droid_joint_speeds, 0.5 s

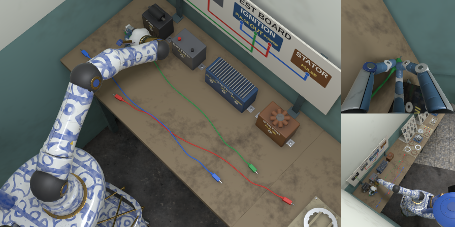R joints -11 61 -25 71 88 70 -60, 705 167 40, 26 77 -58, 92 -1 40, 4, tips 0 -14 145, 2 1 140, -10 9 145. Torso joints 493. Camera 6 -545 1550, 30 24 -92, 53 -85 -5

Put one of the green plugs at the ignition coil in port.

[0.00, -0.03, 0.00, 0.00, -0.02, 0.01, 0.03, 1.00, 0.000, -0.003, 0.003, 0.005, 0.002, 0.005, -0.008, 0.004, 0.004, 0.000]
